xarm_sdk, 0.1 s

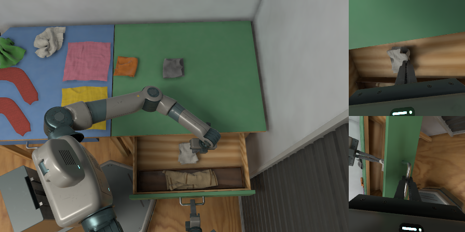R 440 -268 727, 35 71 -61, -26 -56 -79, 12. L 582 -33 745, -21 10 -97, 88 -42 -23, 3. Base. Camera 298 -313 2357, 16 30 -94, 88 -47 1
right.set_servo_cartesian([440.0, -267.9, 727.5, -128.0, -0.5, -25.8])
right.set_gripper_position(78)
left.set_servo_cartesian([582.3, -33.3, 744.8, -166.7, 0.0, 64.4])
left.set_gripper_position(19)
base.move(0.0, 0.0, 0.0)

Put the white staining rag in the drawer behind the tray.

right.set_servo_cartesian([439.8, -268.7, 726.4, -128.1, -0.2, -25.9])
right.set_gripper_position(39)
left.set_servo_cartesian([606.8, -46.0, 730.9, -168.9, -0.1, 64.4])
left.set_gripper_position(15)
